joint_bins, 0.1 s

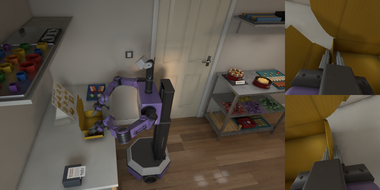R joints 76 38 98 111 -103 -96 98, 556 -81 817, 56 5 -83, 9 -100 0, 13. L joints 108 47 56 125 -133 -80 128, 560 159 833, 85 3 -53, 4 -100 0, 22. Torso joints 618. Base. Camera 286 1229 2019, -12 -79 -60, -99 12 4

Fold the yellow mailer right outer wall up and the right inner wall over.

128 128 128 128 128 128 128 0 128 128 128 128 128 128 128 61 128 128 128 128
